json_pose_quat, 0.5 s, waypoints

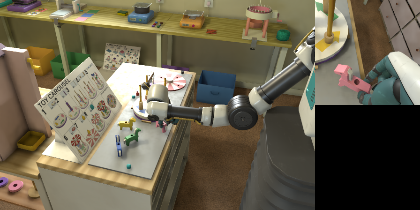R 509 -248 872, 22 4 -98, -61 -78 -17, 5, tips 16 32 124, 16 59 126, 6 45 62, -10 43 56, -22 42 51. Base. Camera 303 674 1652, 20 -79 -58, -97 -25 0
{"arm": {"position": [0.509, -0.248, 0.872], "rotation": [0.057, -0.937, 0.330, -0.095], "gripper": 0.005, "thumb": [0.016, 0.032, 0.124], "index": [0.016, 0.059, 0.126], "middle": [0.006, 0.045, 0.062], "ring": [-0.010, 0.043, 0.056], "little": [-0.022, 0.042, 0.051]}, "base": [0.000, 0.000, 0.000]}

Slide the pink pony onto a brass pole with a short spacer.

{"arm": {"position": [0.509, -0.252, 0.871], "rotation": [0.059, -0.937, 0.330, -0.095], "gripper": 0.000, "thumb": [0.018, 0.046, 0.119], "index": [0.018, 0.043, 0.120], "middle": [0.006, 0.044, 0.063], "little": [-0.021, 0.041, 0.051]}, "base": [-0.014, -0.090, 0.157]}
